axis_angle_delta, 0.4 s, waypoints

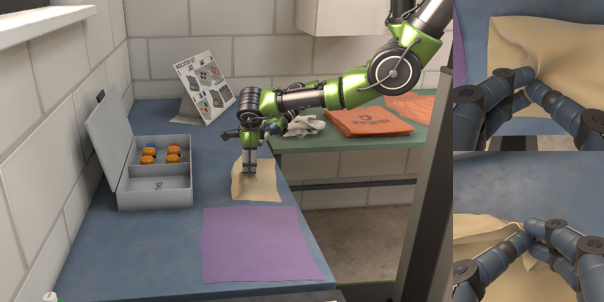R 474 -260 78, 74 -7 -67, -9 -100 0, 0, tips 0 -5 146, 12 5 147, -12 7 147. L 502 -78 76, 0 0 -100, -10 -100 0, 0, tips 0 7 146, 12 -3 147, -12 -3 147. Base. Camera 645 933 594, -7 -91 -41, -100 8 -1

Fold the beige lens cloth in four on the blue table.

right position: -2.5 0.7 -1.5; rotation: -0.11 -0.99 0.01 12.5; thumb: 0.0 2.8 -1.7; index: 0.0 -2.1 -1.1; middle: 0.0 -2.2 -1.1
left position: -2.5 0.7 -1.5; rotation: 0.68 0.14 0.72 0.9; gripper: 0.0; thumb: 0.0 -2.8 -1.7; index: 0.0 2.2 -1.3; middle: 0.0 2.2 -1.3
base: 0.0 0.0 0.0
